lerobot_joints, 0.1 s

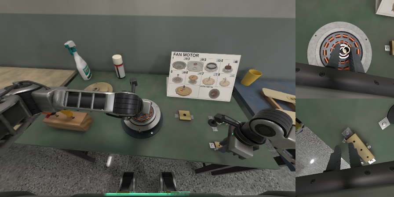R joints -24 53 8 140 53 -103 158, 238 -313 56, 0 0 -100, 84 -55 0, 19. L joints 69 28 -91 126 -147 88 84, 405 30 116, 57 -13 -81, -23 -97 0, 21. Torso joints 386. Base. Head 0 49. Camera 118 0 497, 66 0 -75, 0 -100 0
{"right_j1.pos": -24.2, "right_j2.pos": 53.4, "right_j3.pos": 8.2, "right_j4.pos": 140.0, "right_j5.pos": 53.4, "right_j6.pos": -102.8, "right_j7.pos": 158.1, "right_grip.pos": 17, "left_j1.pos": 69.0, "left_j2.pos": 28.3, "left_j3.pos": -90.9, "left_j4.pos": 125.7, "left_j5.pos": -147.2, "left_j6.pos": 88.2, "left_j7.pos": 83.7, "left_grip.pos": 19, "t1.pos": 386.2, "forward.pos": 0.0, "left.pos": 0.0, "turn_left.pos": 0.0, "pan.pos": -0.1, "tilt.pos": 48.6}

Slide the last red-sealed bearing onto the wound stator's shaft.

{"right_j1.pos": -24.2, "right_j2.pos": 53.4, "right_j3.pos": 8.2, "right_j4.pos": 139.9, "right_j5.pos": 53.4, "right_j6.pos": -102.8, "right_j7.pos": 158.1, "right_grip.pos": 17, "left_j1.pos": 68.6, "left_j2.pos": 28.4, "left_j3.pos": -91.2, "left_j4.pos": 125.6, "left_j5.pos": -147.7, "left_j6.pos": 87.9, "left_j7.pos": 83.7, "left_grip.pos": 19, "t1.pos": 386.2, "forward.pos": 0.0, "left.pos": 0.0, "turn_left.pos": 0.0, "pan.pos": 0.0, "tilt.pos": 48.5}
